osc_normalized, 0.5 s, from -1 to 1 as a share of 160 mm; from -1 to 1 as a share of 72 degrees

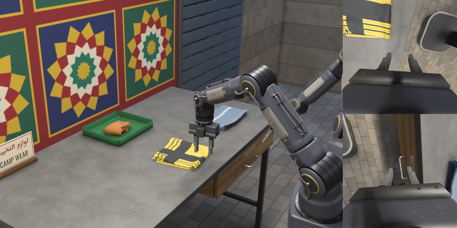R 429 -354 805, 44 26 -86, 89 -6 44, 38. L 545 73 921, 0 0 -100, -99 -12 0, 48. Base. Camera -173 1402 1714, 50 -77 -39, -83 -55 1

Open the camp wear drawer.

[0.187, -0.229, -0.519, 0.082, -0.198, 0.105, 0.30, 0.359, -0.195, -0.128, 0.003, 0.002, -0.012, 0.06, 0.000, 0.000, 0.000]
